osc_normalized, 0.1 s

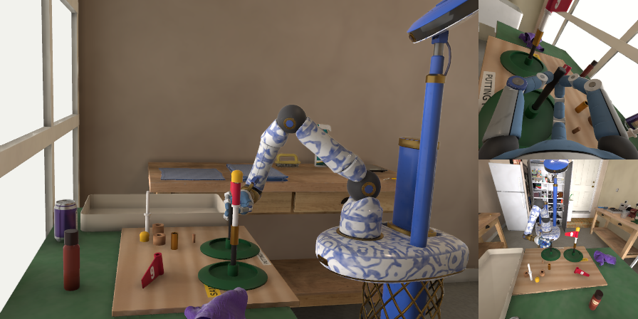R 524 -51 142, 63 78 -3, 78 -63 1, 8, tips 0 -17 146, 6 7 143, -7 7 143. Base. Camera 1050 1288 521, -37 -92 -15, -93 37 4

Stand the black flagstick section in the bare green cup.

[0.001, 0.000, -0.011, 0.000, 0.000, 0.000, 1.00, 0.000, 0.000, 0.000, 0.000, 0.000, 0.000, 0.000, 0.000, 0.000, 0.000, 0.000, 0.000]
